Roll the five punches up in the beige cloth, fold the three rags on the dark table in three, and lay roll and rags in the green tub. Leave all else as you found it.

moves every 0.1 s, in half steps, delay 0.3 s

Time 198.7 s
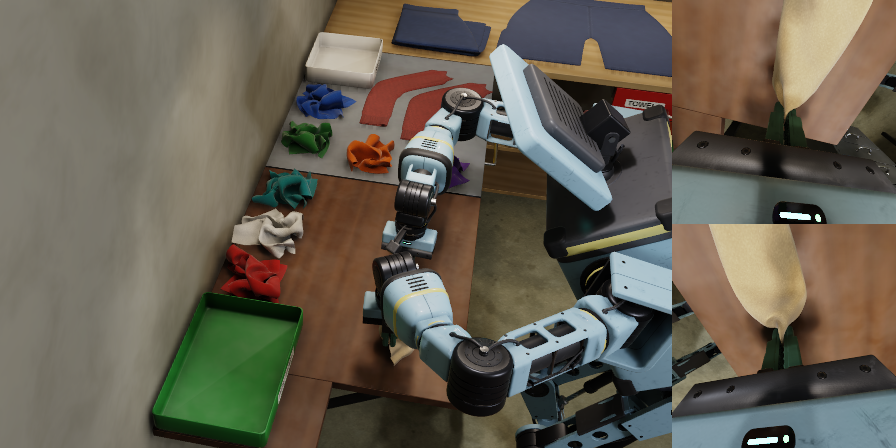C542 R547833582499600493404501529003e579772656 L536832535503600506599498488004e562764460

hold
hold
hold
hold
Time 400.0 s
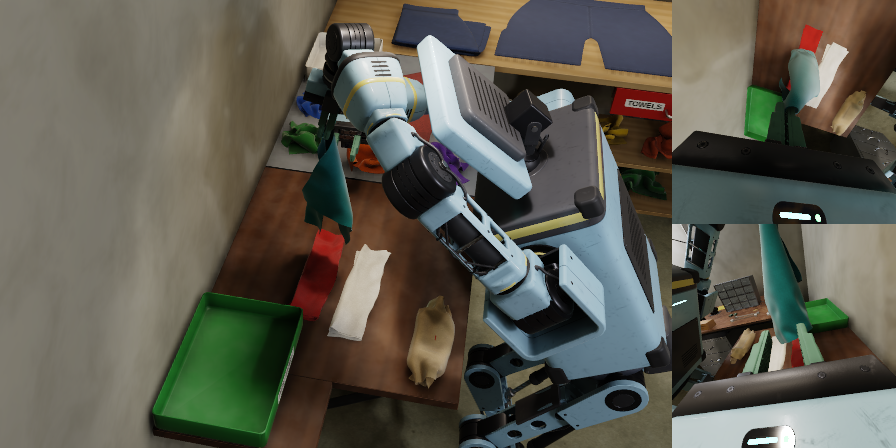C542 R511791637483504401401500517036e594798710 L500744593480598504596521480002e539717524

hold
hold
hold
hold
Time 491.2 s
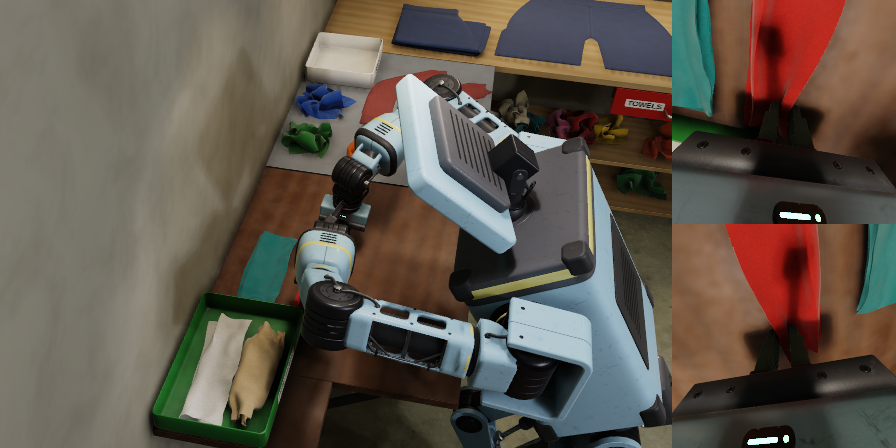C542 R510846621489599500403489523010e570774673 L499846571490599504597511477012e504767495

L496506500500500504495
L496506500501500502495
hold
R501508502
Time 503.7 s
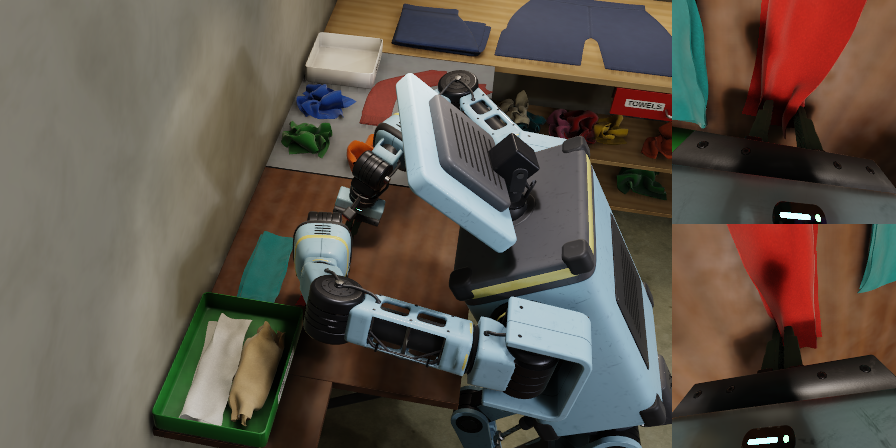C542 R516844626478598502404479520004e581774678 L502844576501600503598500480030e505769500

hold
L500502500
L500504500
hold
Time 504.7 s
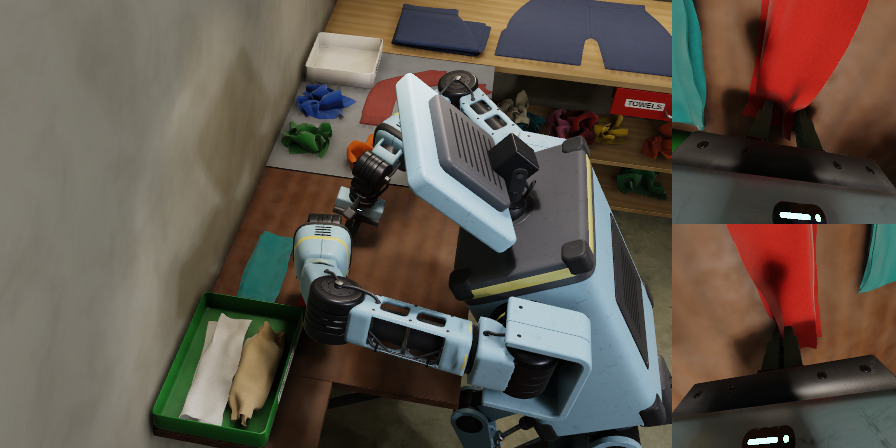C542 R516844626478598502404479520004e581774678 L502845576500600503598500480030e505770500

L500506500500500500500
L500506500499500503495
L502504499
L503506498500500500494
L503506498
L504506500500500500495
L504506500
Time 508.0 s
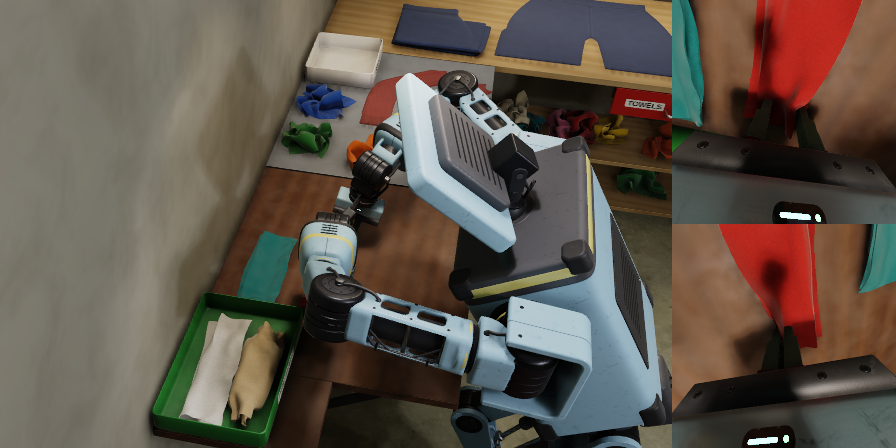C542 R516844626479598502404479520004e581774678 L504844576497600503598503480036e505768499

L506498499500500500509
L504502500500500500500
L503504501
L502506499
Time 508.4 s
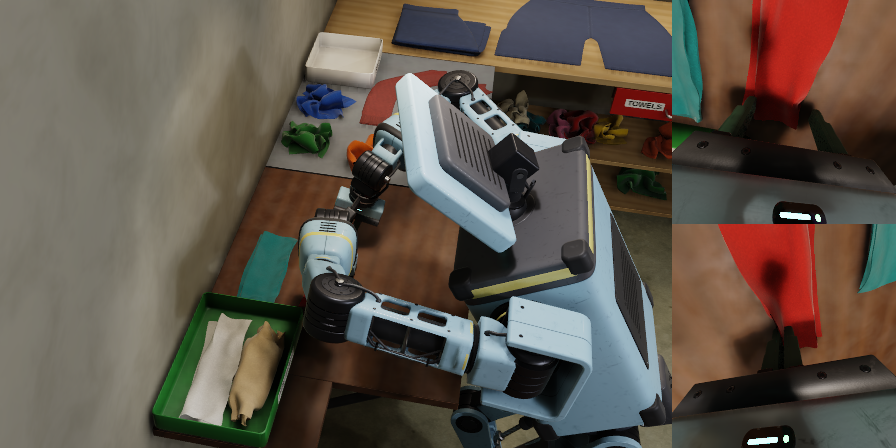C542 R516844626479598502404479520004e581774678 L505841575500600503598501480079e505767499

L502504499
hold
L500502500
hold
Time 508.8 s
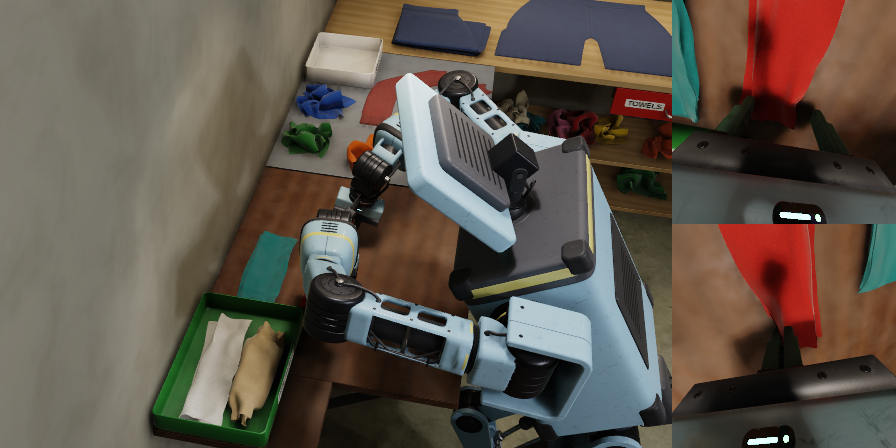C542 R516844626479598502404479520004e581774678 L506842575500600503598501480079e505767499

hold
L488510503
L477520504
L483516503
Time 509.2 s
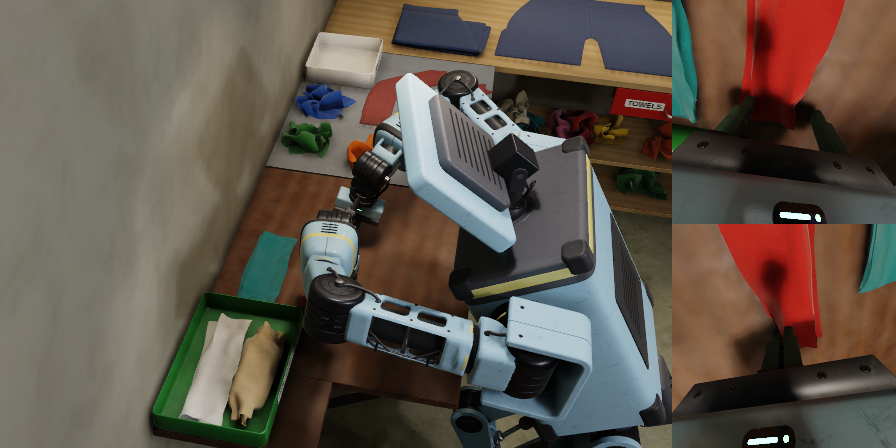C542 R516844626479598502404479520004e581774678 L506843575500600503598501480079e505767499

L494506501
hold
hold
hold
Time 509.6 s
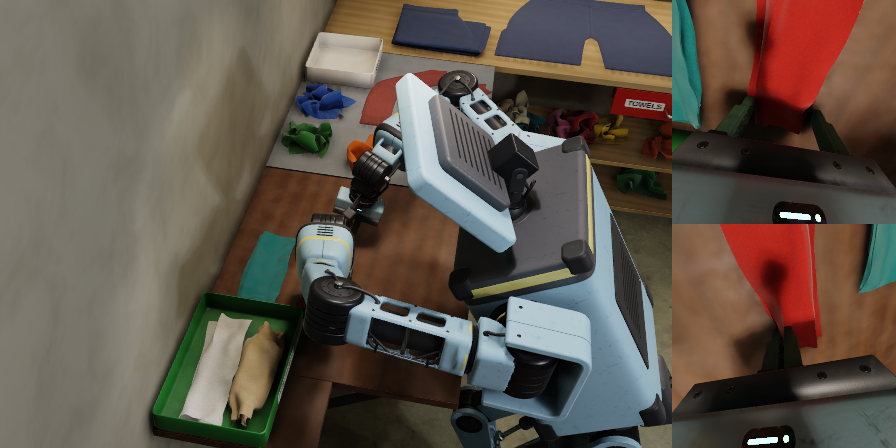C542 R516844626479598502404479520004e581774678 L503845576500600503598501480079e505770500

hold
L500502500
L500504500
L500506500
L500506500
hold
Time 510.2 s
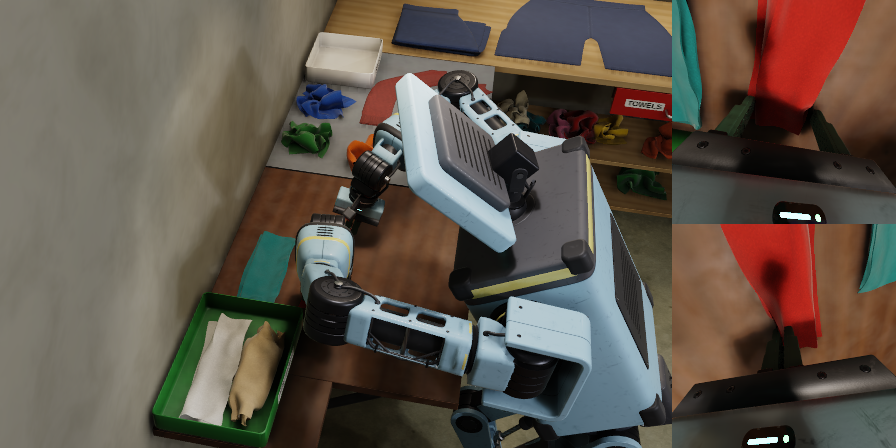C542 R516844626479598502404479520004e581774678 L503845576500600503598501480079e505770500

hold
hold
L500504500500500500500
L500504500499500503500
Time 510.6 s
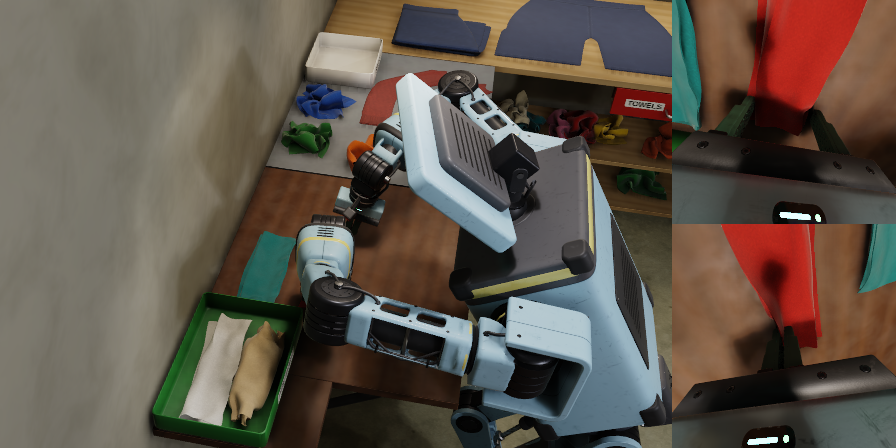C542 R516844626479598502404479520004e581774678 L503846576499600503598501480079e505770500

L500506500
L500506500501500502500
hold
hold
hold
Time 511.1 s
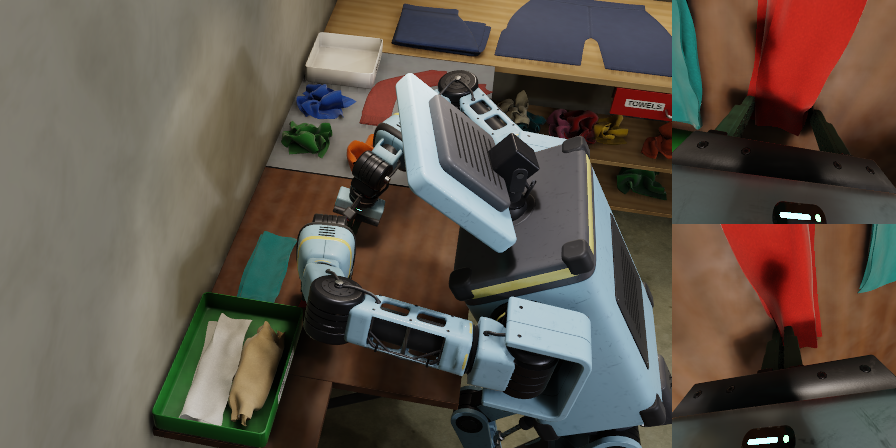C542 R516844626479598502404479520004e581774678 L503846576498600503598502480079e505770500

hold
L500504500500500500500
hold
L500506500500500500494
hold
L498504501501500502491
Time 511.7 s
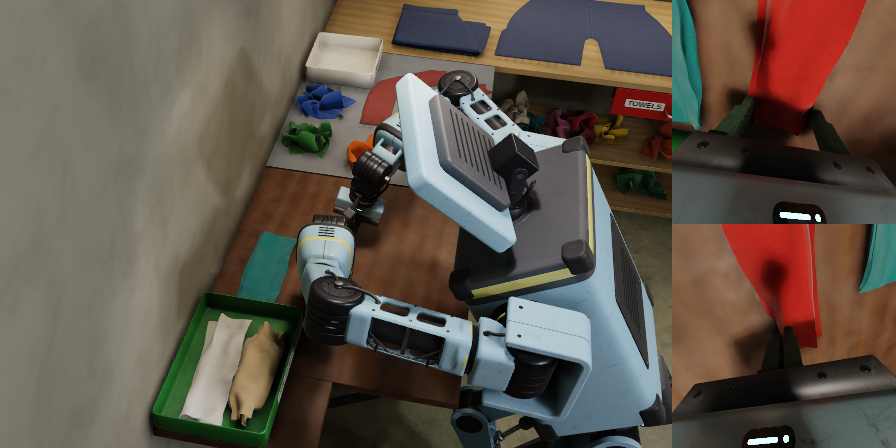C542 R516844626479598502404479520004e581774678 L503846576499600503598502480079e505770500

hold
L497504499500500500492
hold
L500506500500500500493
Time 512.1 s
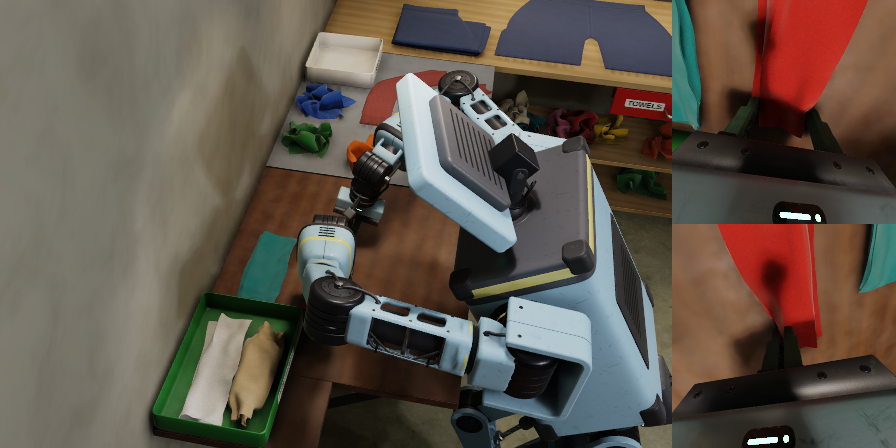C542 R516844626478598502404479520004e581774678 L503846576498600503598502480067e505770500

hold
L502506499500500500493
hold
L502504499498500501494
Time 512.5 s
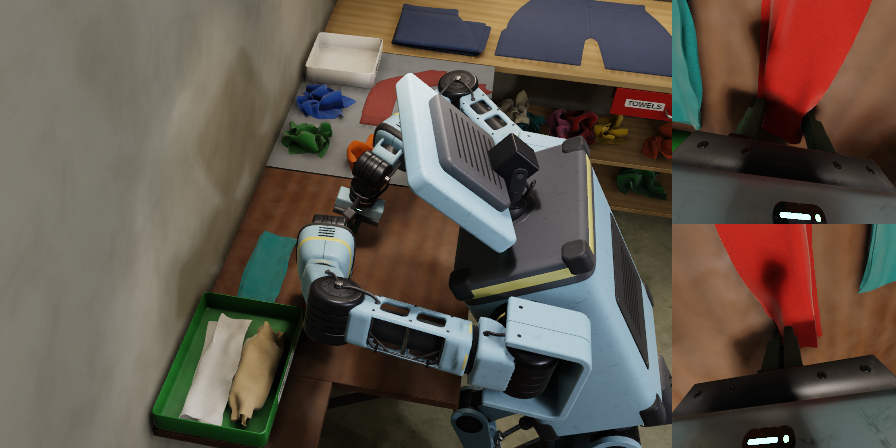C542 R516844626479598502404479520004e581774678 L503846576498600503598502480052e505770500

hold
L500506500500500500493
hold
L501506497500500500493
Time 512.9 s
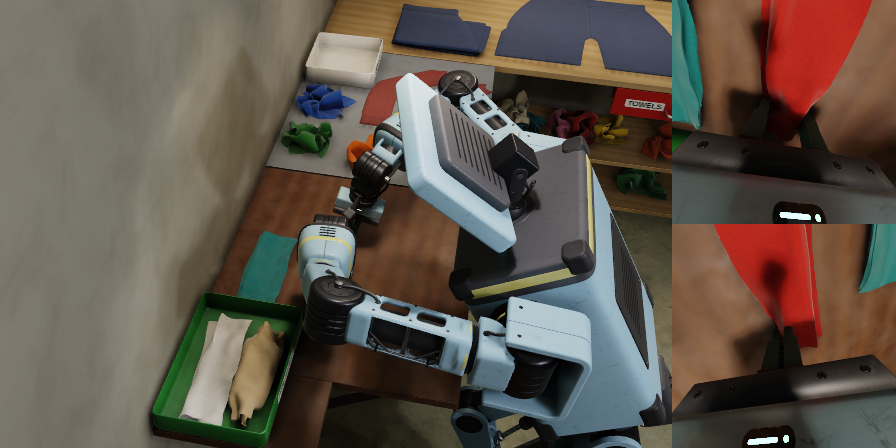C542 R516844626479598502404479520004e581774678 L503846576497600503598503480039e505769500

hold
L502506499501500502493
hold
L502506499498500501493
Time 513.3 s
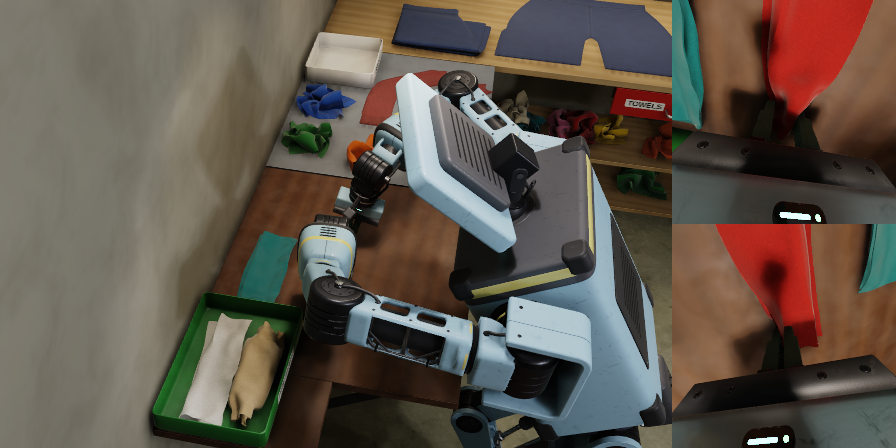C542 R516844626479598502404479520004e581774678 L503846576497600504598504480026e505769500

L502506499498500501500
L502506499500500500494
L502506499500500500500
hold
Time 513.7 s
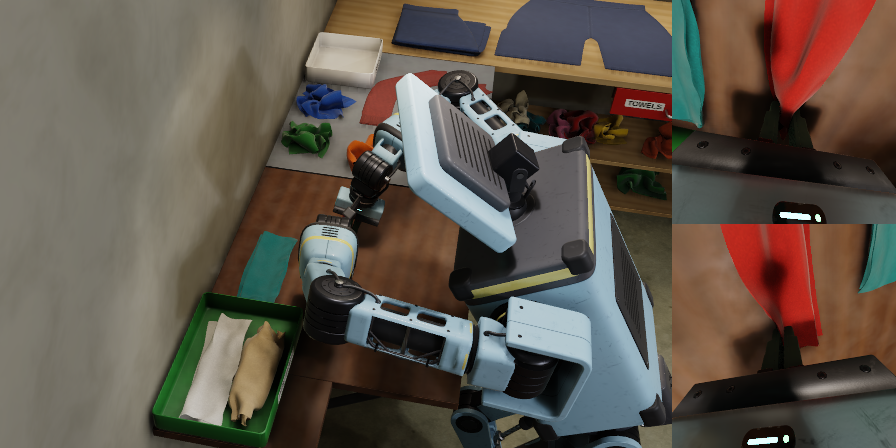C542 R516844626479598502404479520004e581774678 L503846576495600504598506480014e505769500

hold
L502506499500500500494
hold
L502506499499500498495
L502506499499500498495
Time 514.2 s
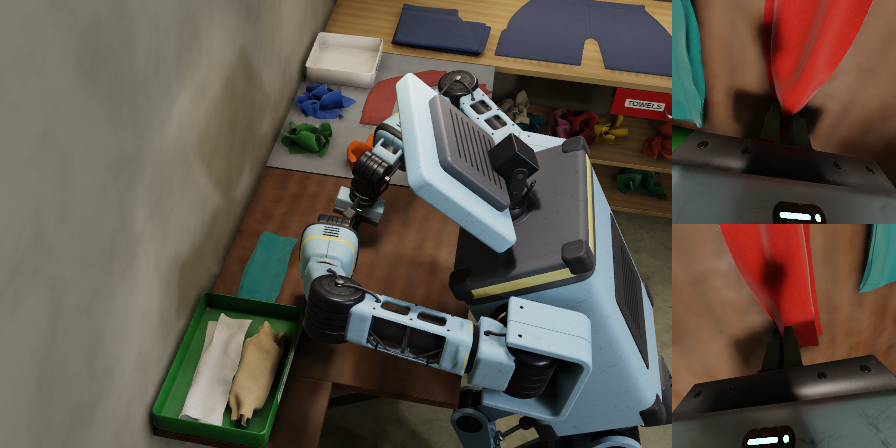C542 R516844626479598502404479520004e581774678 L503846576494600504598507480012e505769500

L502506499500500500495
hold
hold
hold
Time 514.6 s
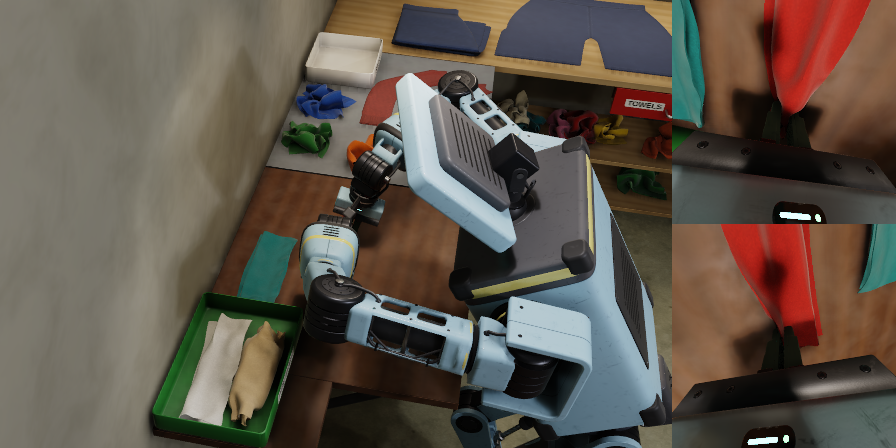C542 R516844626479598502404479520004e581774678 L503846576494600504598507480010e505769500

R498490501 L499496498
R496480500 L499482498501500502500
R494466501 L496466500502500503500
R491460501501500502500 L496454500501500506500
R491456501 L497452499501500506500
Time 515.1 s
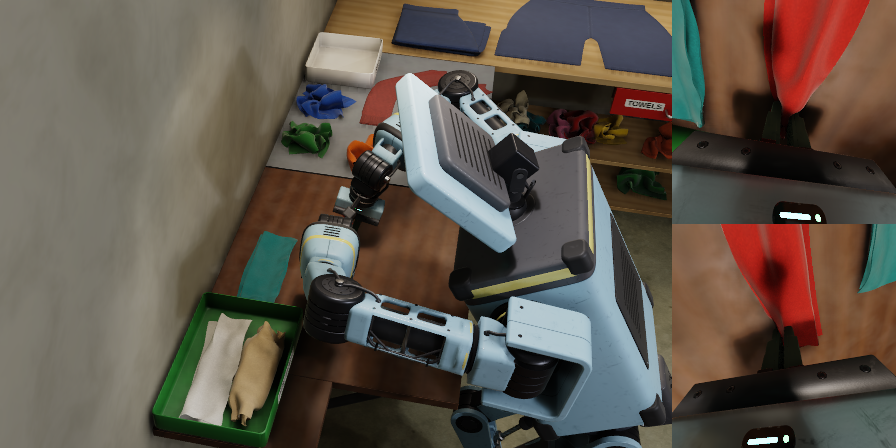C542 R516844626479598502404479520004e581774678 L503846576494600504598507480010e505768500

R490456499501500502500 L496450500501500506500
R491456501 L496452500501500506500
R491456501501498502500e499478498 L496452500501500506500
R491462501 L497458499500500504500
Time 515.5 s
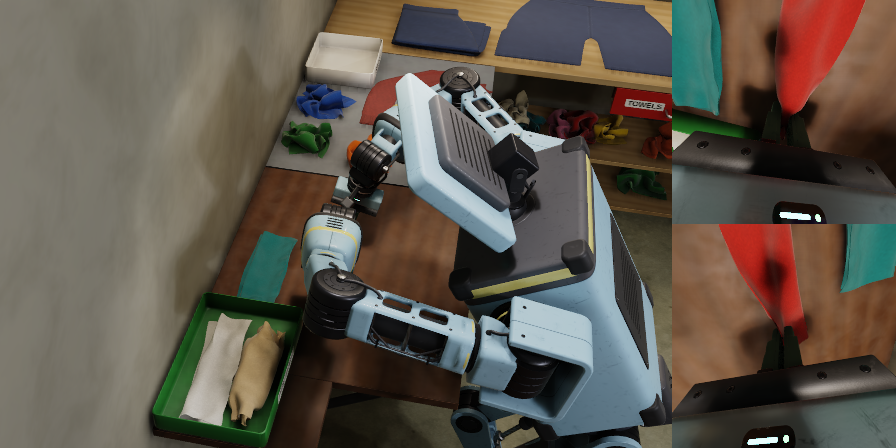C542 R514836626478597502405478520004e581771678 L502837576490599505597511480010e505763498

R491468501 L497464499500498504500
R496476500 L497476499
R496482500501500502500 L498480501501500502500
R497492499 L498490501
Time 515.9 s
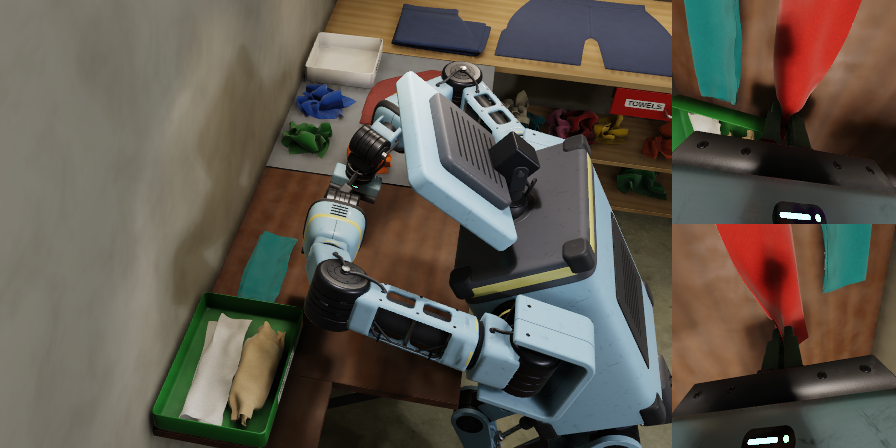C542 R512826626477597502405477519004e581767678 L501827576486599506597515480010e506756497

hold
hold
hold
L500500500501500502500
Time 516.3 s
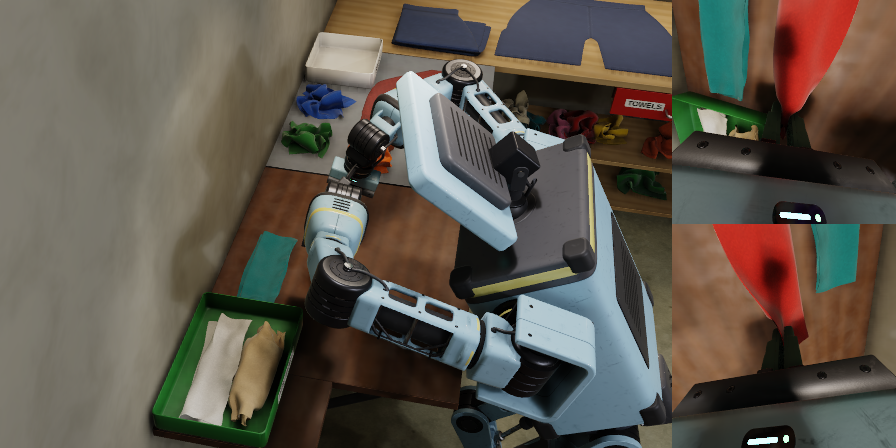C542 R511822626476597503405476519004e580766677 L501823576484599506597517480010e506754496

hold
hold
hold
hold
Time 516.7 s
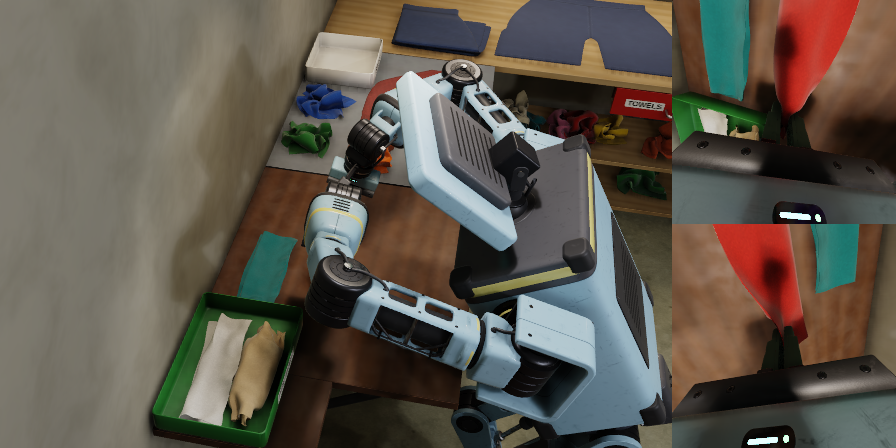C542 R511822626476597503405476519004e580766677 L501823576484598507596517480010e506754496

hold
R490488492 L492488491498500501500
R479474480499500503500 L481474479499500503500
R464464463500500504500 L465464465500500504500
R454464453 L454464453501500506500
R448470447502500503500e437472460 L449468444
R446474443 L448474442500500504500e499488443
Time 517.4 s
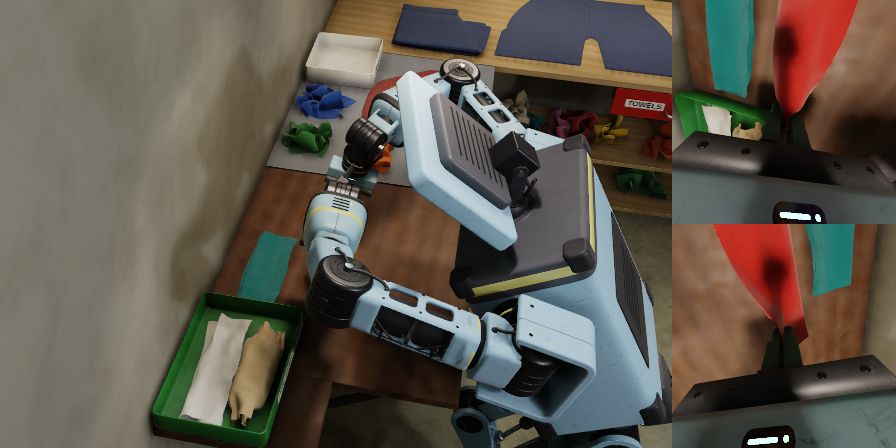C542 R508819623475597502405475519004e575764675 L498819573482598506596519480010e506752492

R446478443500500504500 L448478442500500504500e500490444
R445480442 L448478442500500504500e502490443
R446488443499500503500 L447488441500498504500
R445488442500500504500 L447488441
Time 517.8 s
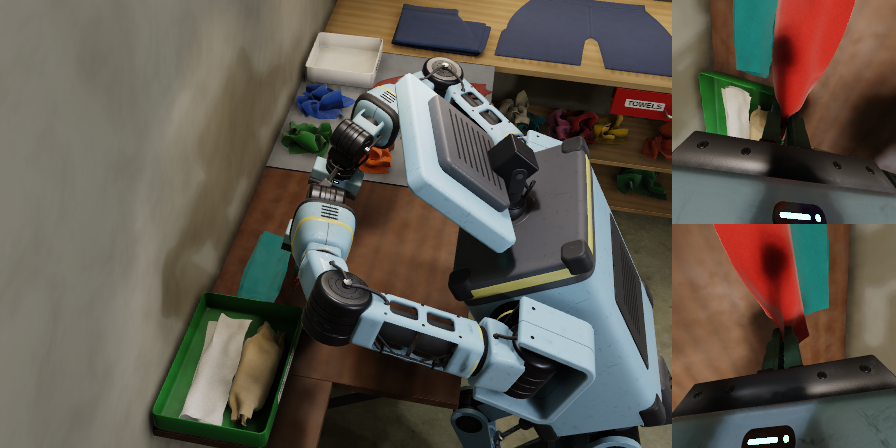C542 R497812611473596503406473519004e562759666 L487813561478597507595523480010e505749479

R447490441 L447490441500500504500
R446490439 L449492440
R446494439500500504500 L448496438500500504500
R447496441 L448496438
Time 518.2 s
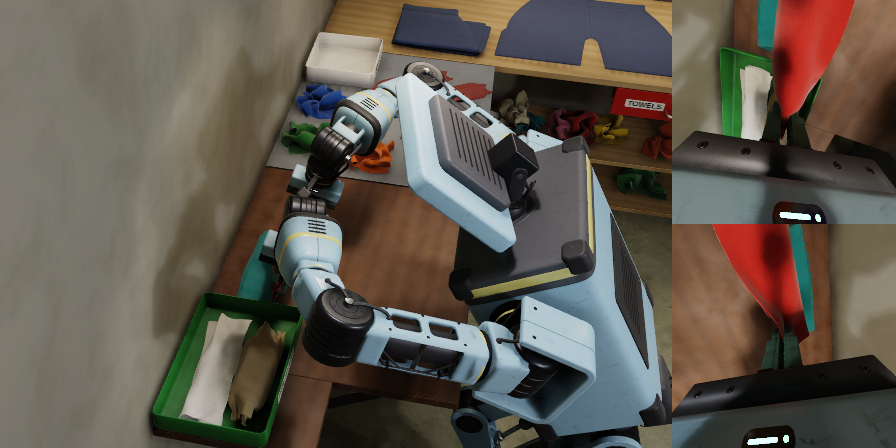C542 R487810601471596503406471519004e553757657 L477810550476597507595525481010e506749470

R449498440 L449498440
R446500439502500503500 L449498440500500504500
R446502439 L448500438e509508460
R448502438500500504500 L448502438500500504500e509506464
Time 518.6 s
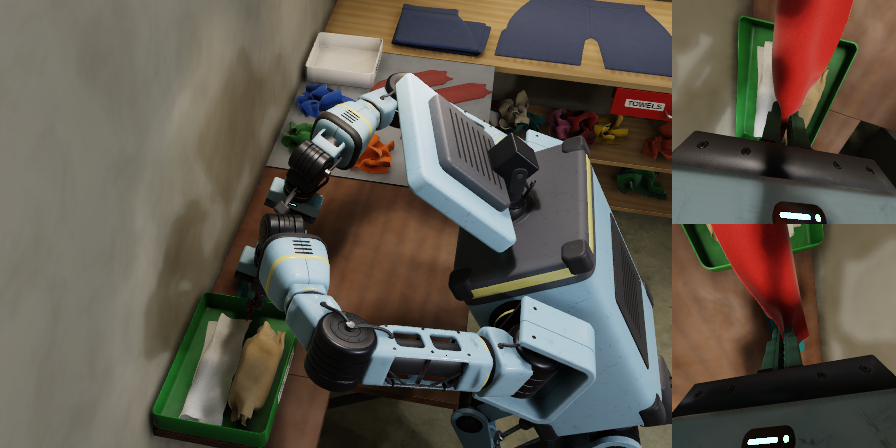C542 R475809587469595504407469519004e542757644 L465808537473596508594528481010e507751460

R449504440 L448506438502500503500e509508467
R449508440500500504500 L449508437500500504500
R450510439500500504500 L452510438500498504500
R453514439500500504500 L453514439500498504500
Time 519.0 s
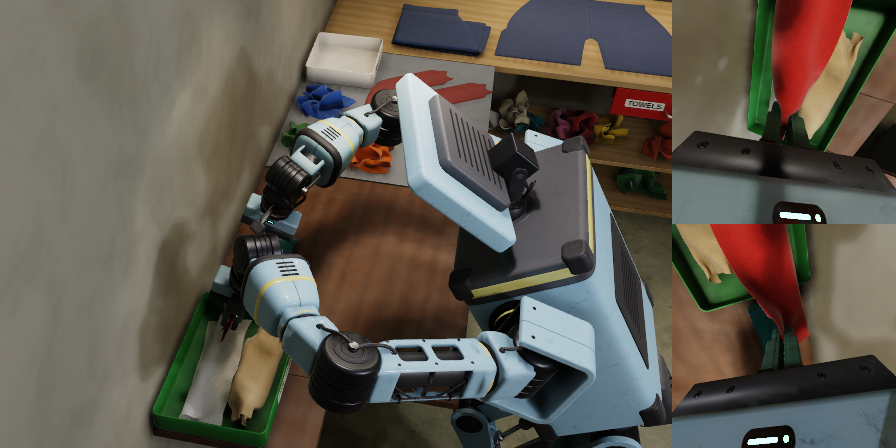C542 R463809574467594504408467519004e534758628 L454808524471595509593530481010e508753452

R459516445500500504500 L459516445500500504500
R464516454 L466516453500500504500
R474514467500500504500 L477514465500500504500
R484512477 L486512476
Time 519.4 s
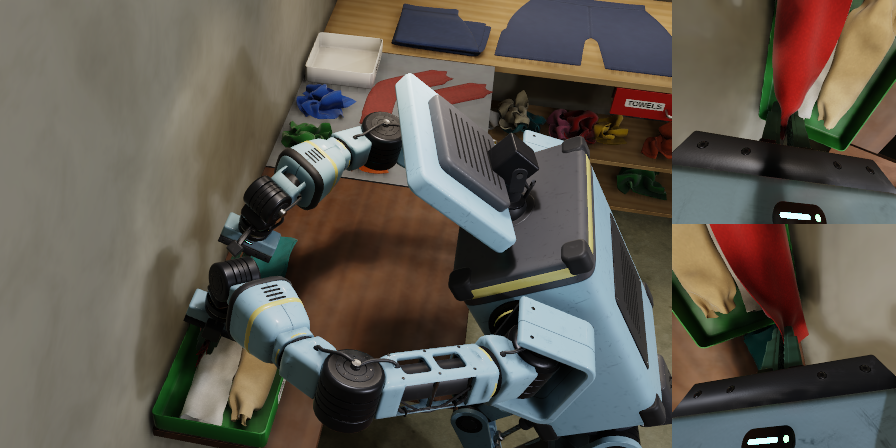C542 R453811561465594505408465519004e529761610 L443811511468594509593533481010e510756446

R491508489 L493506488501500502500
R496502498501500502500
L500500500
hold
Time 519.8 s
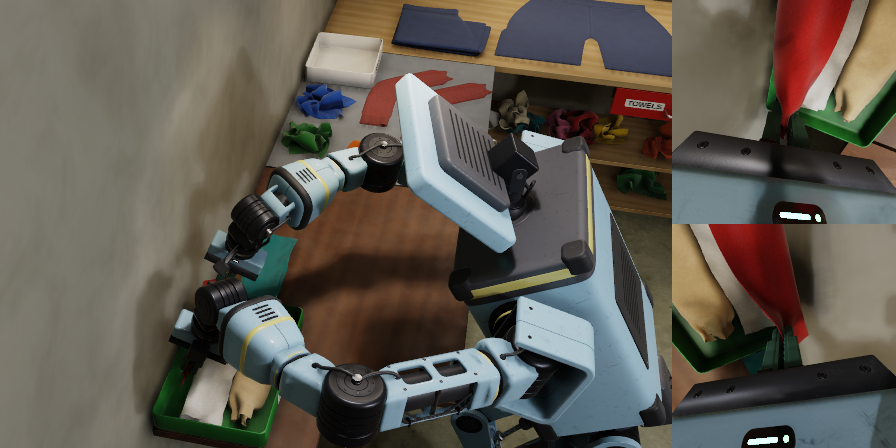C542 R447814553464593505409463519004e528764597 L438814503466593509592536481010e511759442

hold
hold
hold
hold
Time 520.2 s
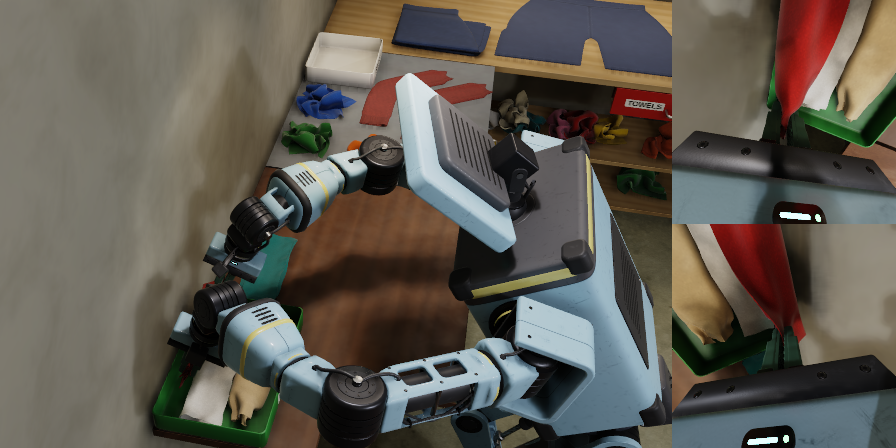C542 R447814553463593505409463519004e528764596 L437814502465593510591536481010e511760441

R496514500 L498512501
R493528500 L497526502
R493536500 L494536501
R494538501 L494538501
R497538502 L496536500499500498500
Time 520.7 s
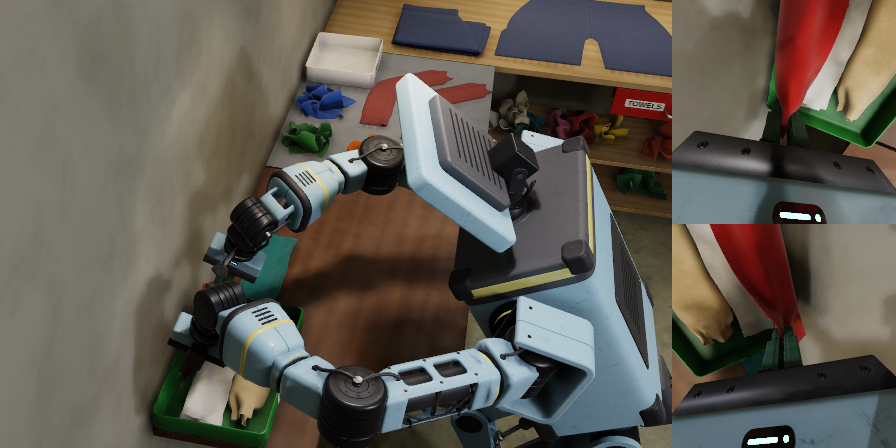C542 R446816553463593505409463519004e528766596 L437816502465593510591536481010e511761442

R498536501 L498536501500500496500
R504528500499500498500 L500530500499500494500
R510522497500500496500 L502524499498500492500
R519520496498500492500 L506518499498500489500
